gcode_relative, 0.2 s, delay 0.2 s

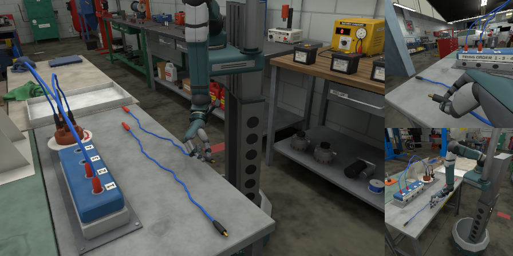R 228 497 887, -28 67 -69, 92 40 2, 3, tips 15 32 124, 16 56 125, 6 44 72. Base. Camera 415 1296 1414, -17 -88 -45, -98 21 -5

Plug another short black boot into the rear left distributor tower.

G91 G1 X24.6 Y-22.4 Z18.6 A-4.0 B-6.7 C1.9 S0.0
M100 (index) 0.4 -1.2 0.9
M100 (middle) 0.0 0.1 -1.7
